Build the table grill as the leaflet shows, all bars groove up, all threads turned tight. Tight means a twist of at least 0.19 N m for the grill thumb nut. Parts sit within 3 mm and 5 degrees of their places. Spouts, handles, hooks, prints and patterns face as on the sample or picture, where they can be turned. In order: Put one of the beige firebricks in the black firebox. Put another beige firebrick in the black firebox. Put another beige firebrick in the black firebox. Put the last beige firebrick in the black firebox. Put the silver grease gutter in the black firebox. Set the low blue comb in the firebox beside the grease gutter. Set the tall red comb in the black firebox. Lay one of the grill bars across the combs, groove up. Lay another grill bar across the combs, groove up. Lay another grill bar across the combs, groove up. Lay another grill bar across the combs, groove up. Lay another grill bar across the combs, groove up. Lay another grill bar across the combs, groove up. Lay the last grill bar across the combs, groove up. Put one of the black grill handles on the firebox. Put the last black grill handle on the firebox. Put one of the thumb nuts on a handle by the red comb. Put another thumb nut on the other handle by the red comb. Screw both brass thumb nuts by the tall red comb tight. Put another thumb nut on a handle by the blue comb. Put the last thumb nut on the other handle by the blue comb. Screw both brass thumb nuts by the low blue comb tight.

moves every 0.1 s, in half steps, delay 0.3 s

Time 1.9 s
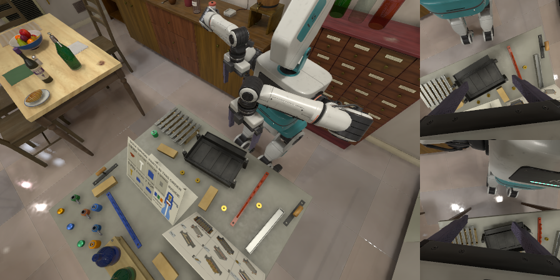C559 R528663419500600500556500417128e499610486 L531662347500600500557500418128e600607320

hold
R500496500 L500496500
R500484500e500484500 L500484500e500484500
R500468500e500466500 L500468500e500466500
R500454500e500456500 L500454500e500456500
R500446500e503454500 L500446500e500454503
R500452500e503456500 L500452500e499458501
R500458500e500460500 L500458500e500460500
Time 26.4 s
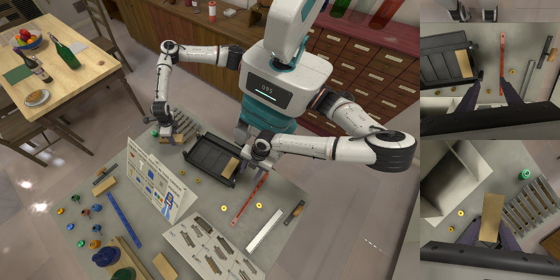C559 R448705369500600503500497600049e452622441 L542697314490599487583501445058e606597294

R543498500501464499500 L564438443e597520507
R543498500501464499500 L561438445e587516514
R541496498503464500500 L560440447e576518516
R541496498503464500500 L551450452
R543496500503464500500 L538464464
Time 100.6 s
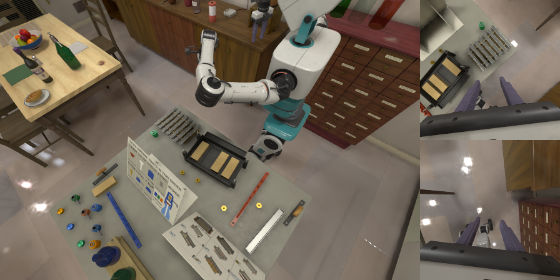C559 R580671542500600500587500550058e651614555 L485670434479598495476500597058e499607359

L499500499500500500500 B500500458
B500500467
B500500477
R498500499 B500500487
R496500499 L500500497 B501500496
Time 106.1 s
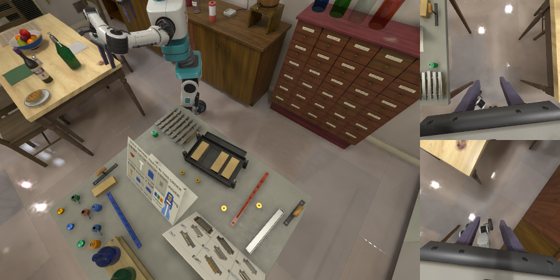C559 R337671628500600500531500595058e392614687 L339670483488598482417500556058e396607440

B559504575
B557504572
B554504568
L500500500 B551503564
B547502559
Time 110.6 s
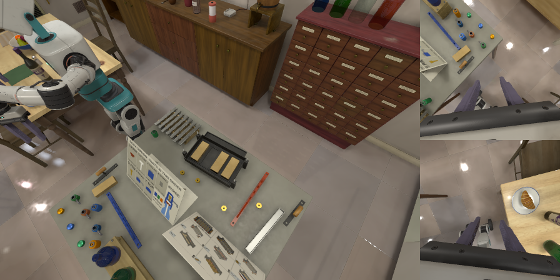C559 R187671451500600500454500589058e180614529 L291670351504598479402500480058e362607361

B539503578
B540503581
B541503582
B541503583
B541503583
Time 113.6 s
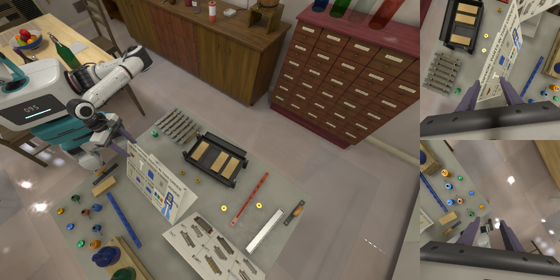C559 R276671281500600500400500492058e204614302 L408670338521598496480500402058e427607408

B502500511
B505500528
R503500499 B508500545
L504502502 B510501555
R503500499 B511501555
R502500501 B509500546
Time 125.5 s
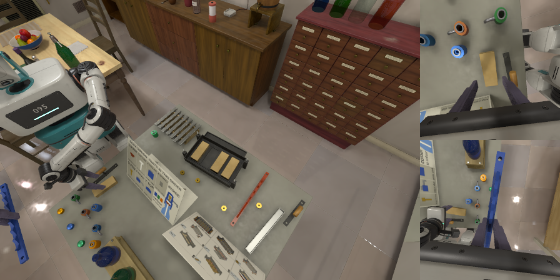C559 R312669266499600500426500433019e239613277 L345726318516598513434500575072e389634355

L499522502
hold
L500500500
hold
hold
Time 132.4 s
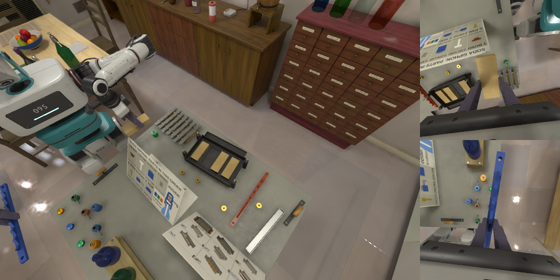C559 R312669266499600500426500433019e239613277 L412666372515598514434500575049e426609433

B488500465
R497496500 B485501457
L498498499 B483501449
R496496502 B481501442
B479501436
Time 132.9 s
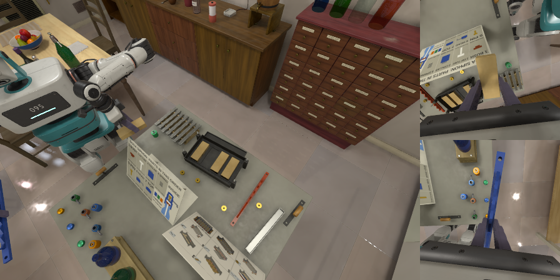C559 R297669269499600500420500440019e227613285 L406666365516598512441500581049e427609426

R497496501500502500500 B476502431
B475502426
B474502423
B473502421
L498498499 B473502419
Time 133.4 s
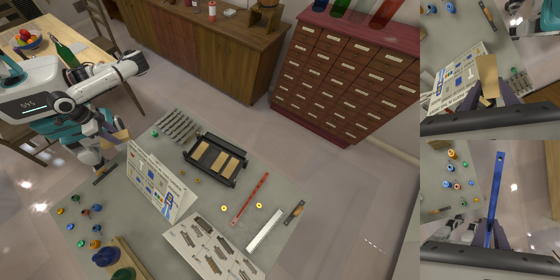C559 R260669283500600500408500461019e198613313 L389666350519598508462499593049e424609405

B473502418
B473502419
B473502421
B474502424
B475502427
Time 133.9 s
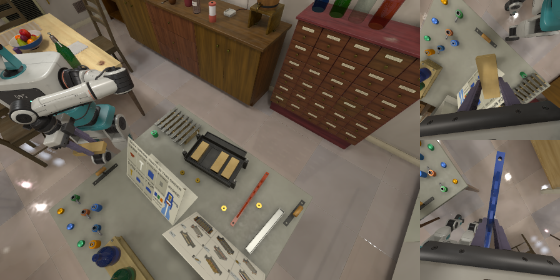C559 R220669313500600500400500491019e170613360 L363666337520598502492499600049e413609380

B477501432
B479501438
R502498500 B481501444
L502498501 B484501451
B486501458
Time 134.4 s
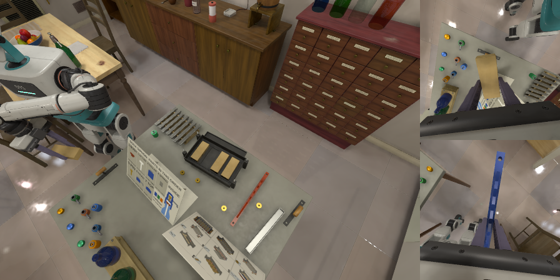C559 R193669349500600500402500519019e158613410 L338666334520598496520500598049e397609360

L502498499 B489500467
B492500475
R501496497 B495500485
R503496497500498500500 L502500499 B497500493
B494500494
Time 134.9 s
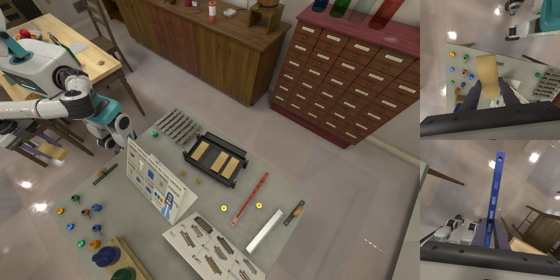C559 R183669373500600500406500534019e158613441 L323666335519598493535500594049e384609351

B485500486
L502496504 B473501474
R499496507 L501494506 B462501463
B452502454
R500496504 L499498503 B444502448
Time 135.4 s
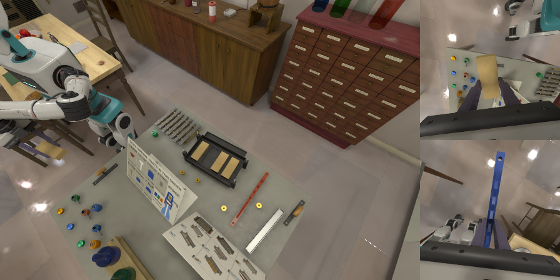C559 R182669382500600501407500538019e160613451 L320666337519598493540499592049e382609350

B439503442
R502494503 B436504439
B435504438
B437504439
L500498500 B440503442
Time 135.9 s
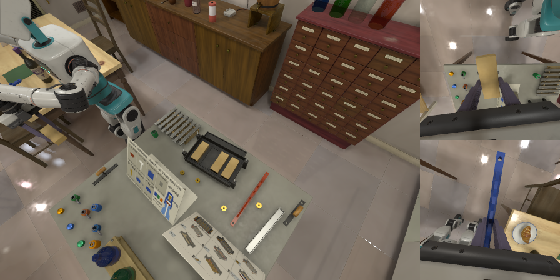C559 R186669430500600500416500555019e175613498 L312666360517598489556499583049e376609359

B446503448
B453502455
B463502464
B473501474
R498498496 L500500497 B485500485
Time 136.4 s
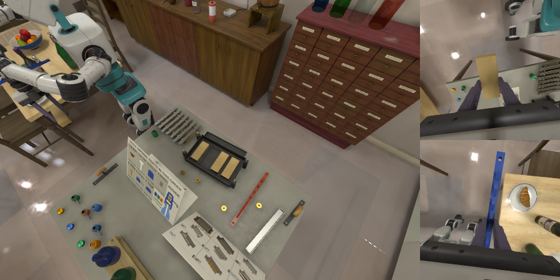C559 R201669482500600500430500572019e207613552 L310666386514598485573500568049e371609371

R499498494 L502500497 B494500496
B493500509
B483499521
B471499532
R506492502 B461499542
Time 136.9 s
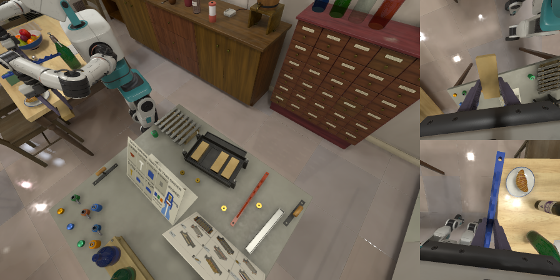C559 R209669496500600500435500576019e222613570 L311666393513598484577500563049e371609376

B453498552
L503498500 B446497560
B440496567
R503496503 B436496572
L503496503 B434495575
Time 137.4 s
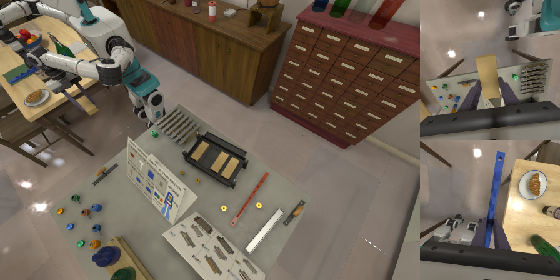C559 R226669488500600501424500565019e227613564 L343666403516598487567499575049e400609392

B433495576
B434495575
B436496572
B440496567
B446497561
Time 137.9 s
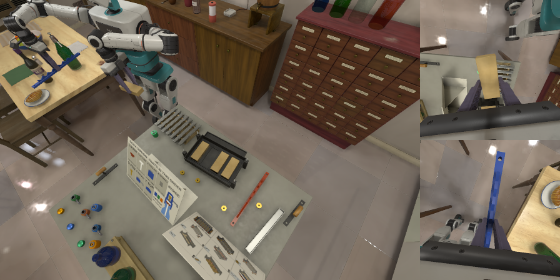C559 R260669483500600501409500542019e240613556 L397666433518598491543500590049e454610438

B453497554
B461498545
B471499534
R498498500 L497500497 B481500522
B491500511
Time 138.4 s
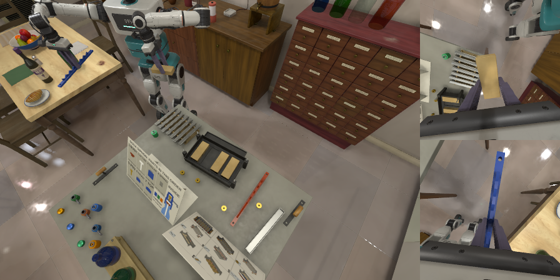C559 R289669487500600500402500519019e253613552 L433666470520598496521500598049e489610490

R496498499 L495500497 B498500505
L498498498 B501500506
B500500513
B500500521
R504496501 B499500528
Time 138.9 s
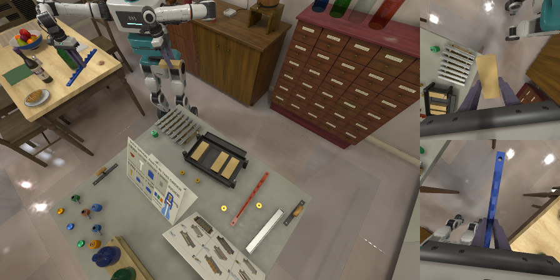C559 R296669488500600500401500513019e257613551 L441666479520598497515500599049e497610507

B499500534
L500498502 B500500540
B500500545
B500500551
L502498500 B500500556
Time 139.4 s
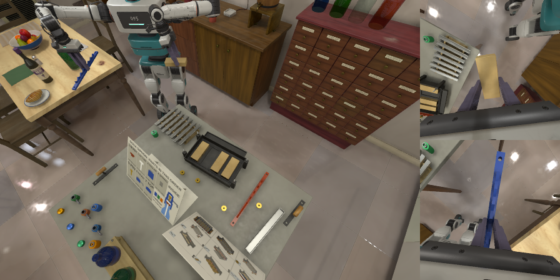C559 R306669479500600500400500503019e260613540 L451666485520598499505500600049e503610517

L502498502 B500500561
R502496500 B500500566
B500500570
B500500573
B500500576
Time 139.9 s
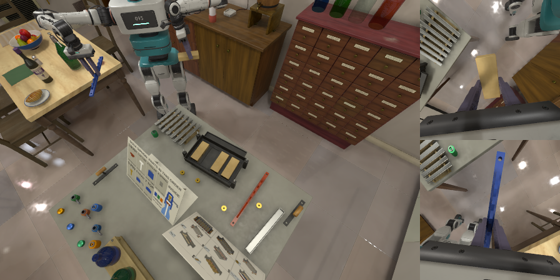C559 R329669464500600501402500483019e271613515 L470666501520598504484500599049e514610541

B500500579
B500500581
B500500582
B500500583
B500500584
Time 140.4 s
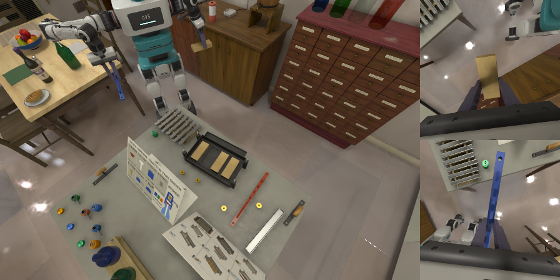C559 R365669453500600500411500455019e294613486 L489666528518598509457500590049e520610579

B500500585
B500500584
B500500582
B500500581
B500500579
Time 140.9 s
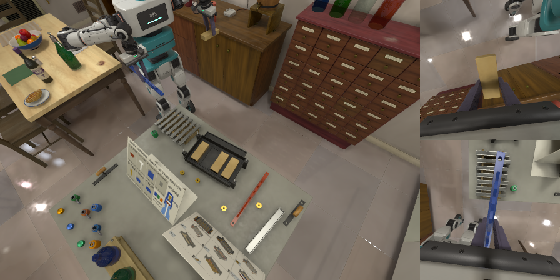C559 R407669452499600500429500429019e329613461 L501666563514598514431500572049e514610621

B500500576
B500500573
B500500570
B500500565
B500500561
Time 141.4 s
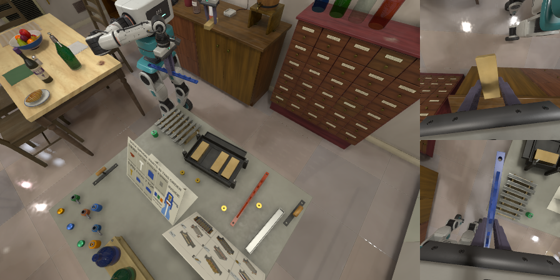C559 R444669464499600500453500411019e368613450 L501666598510598518412500548049e497610657

B500500556
B500500551
B500500545
B500500540
R498496499 B500500533
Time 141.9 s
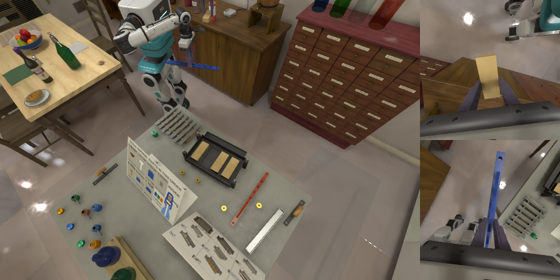C559 R470669481499600500475500403019e401613449 L494666624505598520404500526049e475610682

L500498498 B500500527
B500500521
B500500514
R498498498 L500498500 B500500507
B502500501
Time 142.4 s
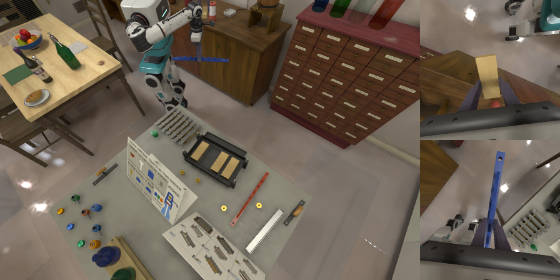C559 R482669493499600500488500401019e419613452 L488666638502598520401500513049e460610693

B507500497
B515500494
B523500490
L504500499 B530500487
B537499484
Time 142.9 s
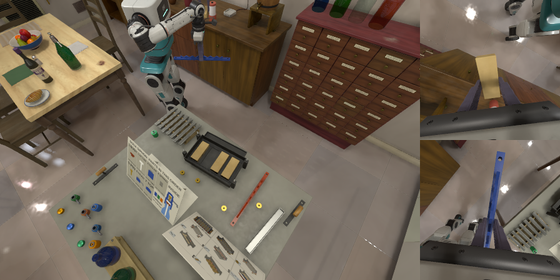C559 R485669493500600500490500401019e423613453 L489666639502598520401500512049e459610694

B543499482
R502498500 B549499479
B554499476
B559499474
L500498498 B563499473
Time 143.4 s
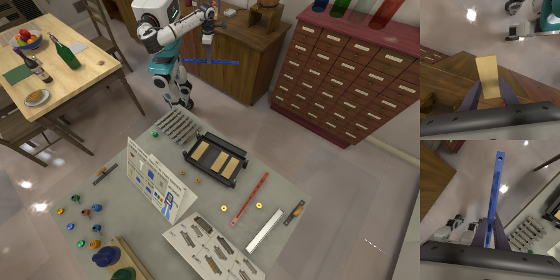C559 R499669484500600500484500401019e433613448 L511666629503598520402500518049e482610687

B566498471
B569498470
R497496499 L499498498 B571498470
B571498469
B571498469
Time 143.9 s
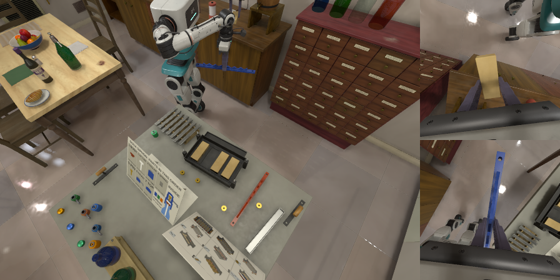C559 R522669466500600500474500403019e452613437 L549666609505598520404500528049e524609671

B570498469
B568498470
R500498500 B566498472
B563498473
B558499475
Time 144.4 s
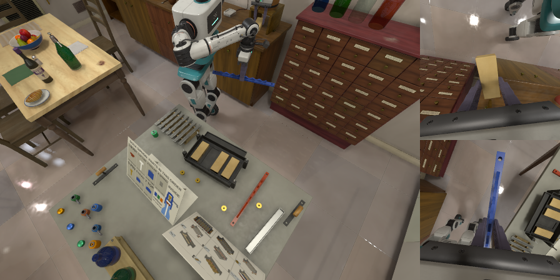C559 R545669443500600500463500407019e472613422 L589666581508598519408500539049e571609645

B553499477
B548499479
B542499481
L498498501 B536499484
B529500488
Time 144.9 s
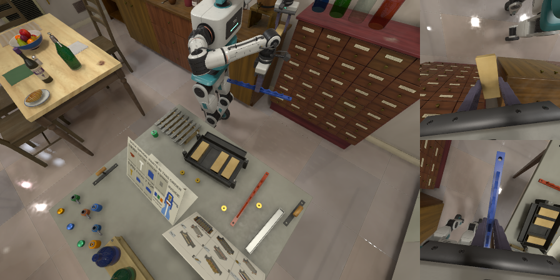C559 R562669422499600500454500411019e489613408 L619666555509598518412499548049e609609620

B521500491
B514500494
hold
hold
hold
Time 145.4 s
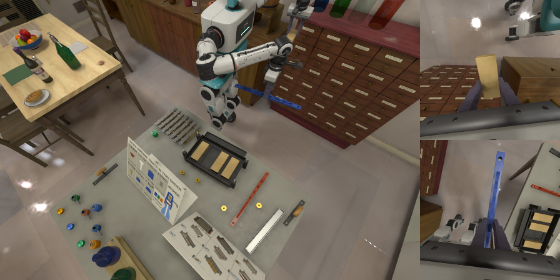C559 R570669410499600500450500414019e497613399 L634666541510598518415499552049e629609604

hold
hold
hold
B503500498
B509500493
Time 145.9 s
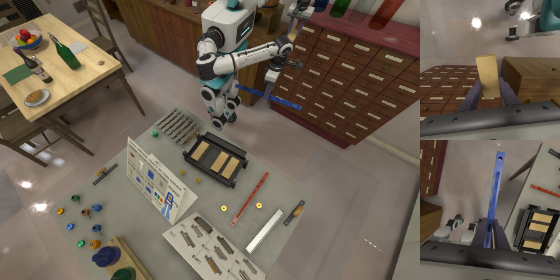C559 R570669410500600500449500414019e497613398 L634666540510598518415500552049e630610603

B518500487
B527500481
B534499475
B541499469
R497498500 L499498498 B547498465
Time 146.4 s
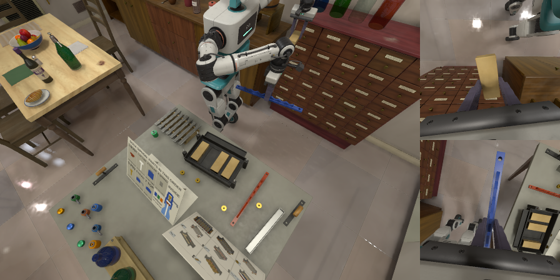C559 R571669406500600500447500415019e498613397 L639666534511598517416500555049e635610599

R499498498 B553498461
B558498457
B562498454
B565497451
L499498499 B568496449
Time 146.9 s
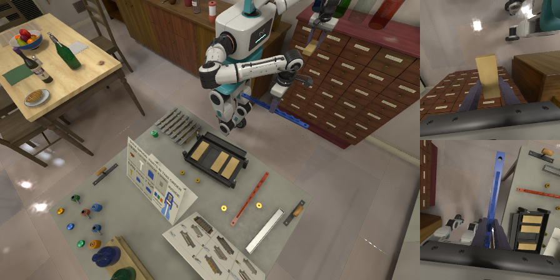C559 R575669385500600500437500423019e500613386 L658666503513598516424500565049e661609570

B570496448
B571497448
B570497448
R499496502 B569497449
B567497450
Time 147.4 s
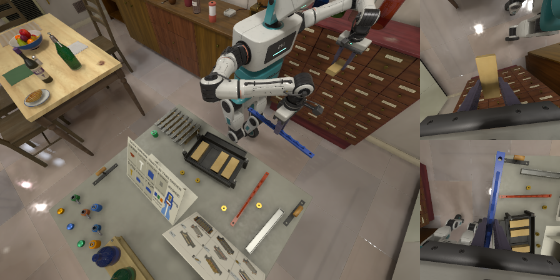C559 R574669353500600500423500436019e502613369 L679666454516598513438500578049e694609520

B564497453
B560497456
L499498502 B555498459
B549498463
B543498467
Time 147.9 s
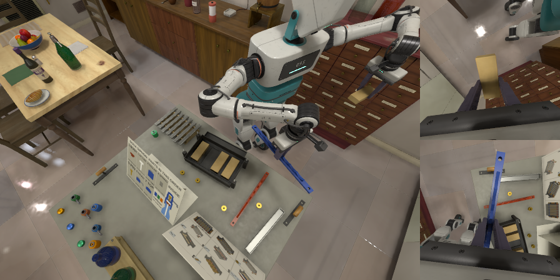C559 R569669323500600500412500452019e500613352 L690666402518598510453499588049e718609463

B537499473
R499496502 B529500478
R501496503 B521500484
R503496503 L500496506 B514500490
B506500495
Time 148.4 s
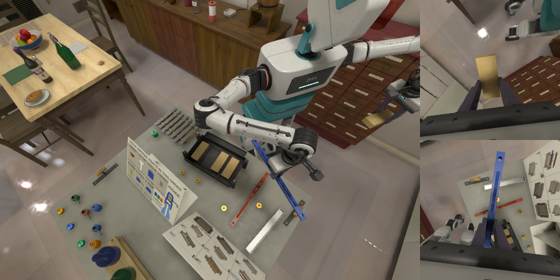C559 R561669303500600500407500463019e497613340 L692666366519598508465499594049e727609421

L501498502 B501500495
R499494504 B499500489
B500500480
B500500470
R498498499 L499498498 B501500462
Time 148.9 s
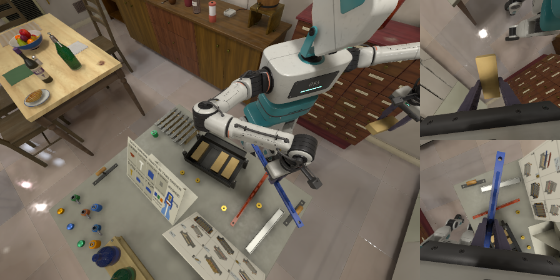C559 R559669300500600500406500466019e496613338 L692666359519598507468500595049e729610410

B501500454
R498496502 B500500447
L498498500 B500500440
B500500435
B500500430
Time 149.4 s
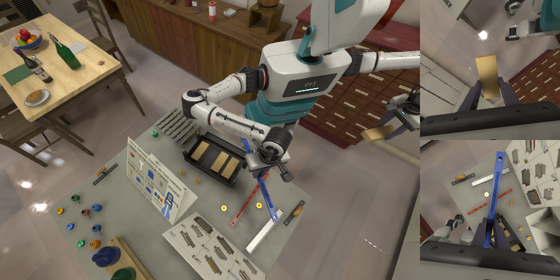C559 R542669306500600500402500480019e486613351 L682666346520598504481500598049e726610394

B500500425
B500500422
R498498502 B500500420
B500500419
B500500418
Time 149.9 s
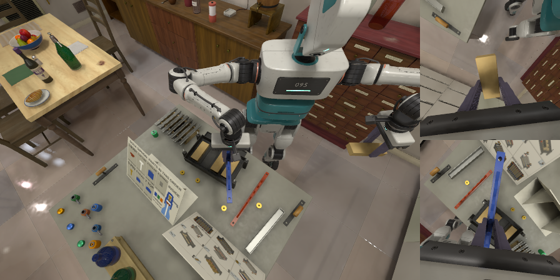C559 R513669325500600500400500506019e470613381 L658666327520598499508499600049e714609362

B500500419
B500500421
B500500424
B500500428
B500500432
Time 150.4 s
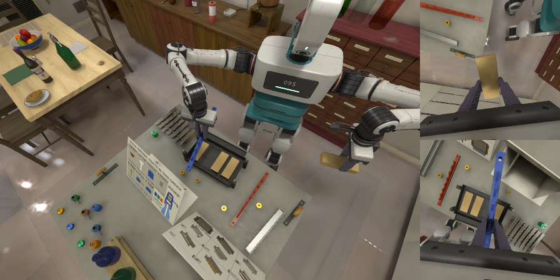C559 R486669355500600500407500536019e463614422 L625666313519598493538499593049e689609329

B500500437
R502496499 B500500444
B500500451
B500500458
B500500466
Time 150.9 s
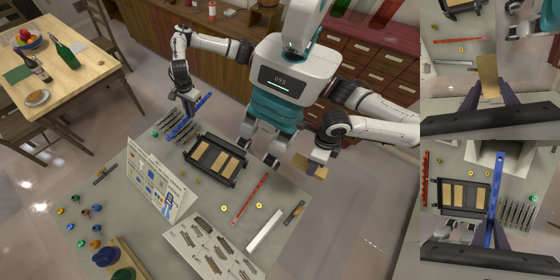C559 R472669387500600500419500559019e467614458 L595666309517598488560499580049e660609308

L501498501 B500500475
R501496499 L503498500 B500500484
R503496497 B500500493
L503498500
hold
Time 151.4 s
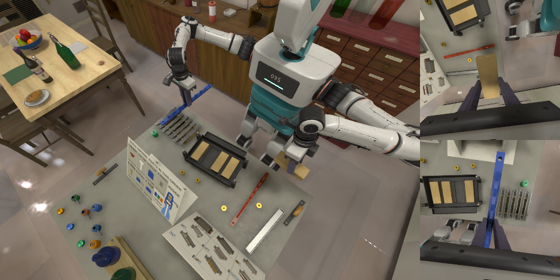C559 R468669403500600500428500569019e473614476 L580666311515598486570500571049e642609300

hold
hold
L485508508500508500500
L467520516501516501500
L446532526500524503500
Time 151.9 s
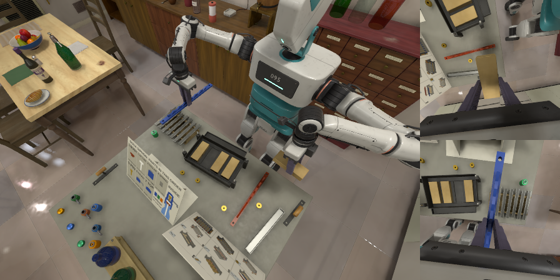C559 R468669404500600500428500570019e474613477 L579666311515598486571500571049e641610300

L428540534500530503500
L420546537500536503500
L417548538502536504500e426504500
L418548539503536506500e425508505
L418548539502538504500e425512507
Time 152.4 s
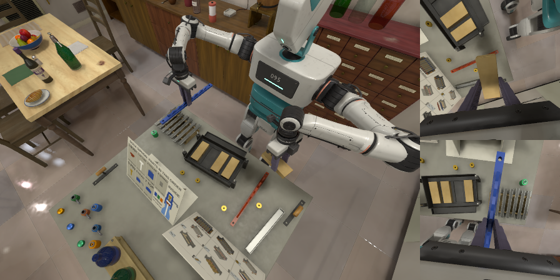C559 R468669404500600500428500570019e474613477 L566674317511598483584500555049e630610299

L417550540502538504500
L417550540502536504500
L417548540502536507500
L417548540502538507500
L417548540502538504500
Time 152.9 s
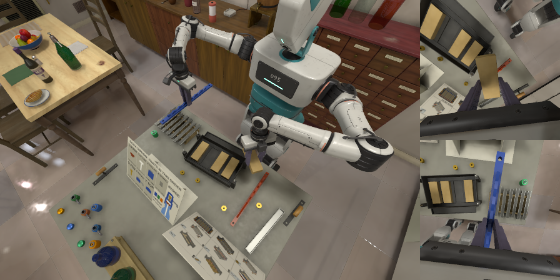C559 R468669404500600501428500570019e474613477 L543688328502598482597502522049e608613300

L415548539502536504500
L417548538500536506500
L418546539500538506500
L418546539502538504500e442530539
L417548538502536504500e444530543
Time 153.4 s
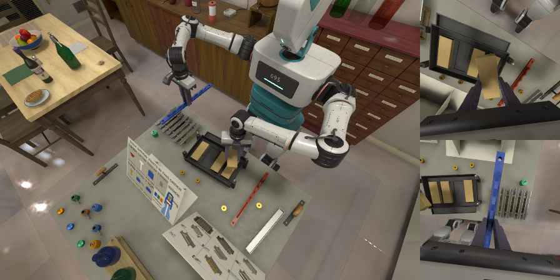C559 R468669404500600500428500570019e474613478 L521702339493599485599505488049e589621307

L420546537500536506500
L427542536500534506500
L442532528500526503500
L460522517500518503500
L479510505
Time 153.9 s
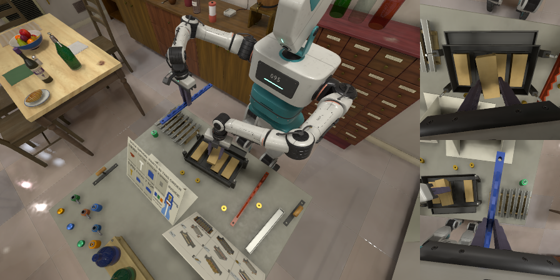C559 R468669404500600500428500570019e474613478 L499715350485598489589508455049e573630318

L494502500
hold
hold
L500496500
hold
hold
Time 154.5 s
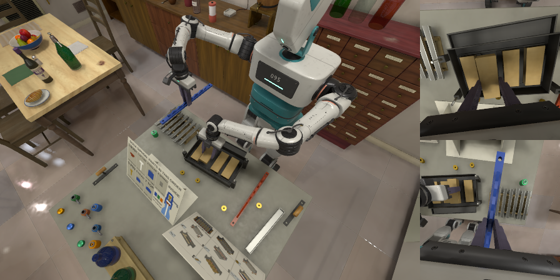C559 R468669404500600500428500570019e474613478 L491720353483598491583510446049e567635324

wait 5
L501498499
L504498498
hold
hold
hold
L500514500
L503528500500502500500
